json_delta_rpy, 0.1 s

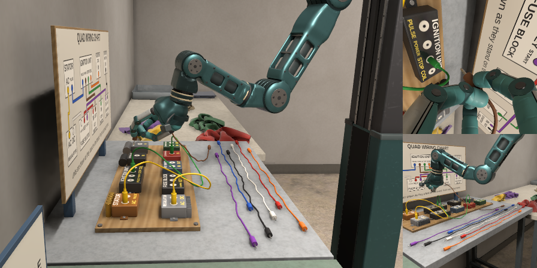R 618 96 1047, 73 -31 -61, 49 -37 79, 10, tips 0 14 133, 12 7 151, -11 6 151. Base. Camera 551 1150 1310, -10 -97 -24, -100 9 3

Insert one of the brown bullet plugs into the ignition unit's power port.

{"arm": {"position": {"x": 2.1, "y": -2.1, "z": -18.3}, "rotation": {"roll": -0.3, "pitch": 2.1, "yaw": 0.4}, "grip": 0.00}}
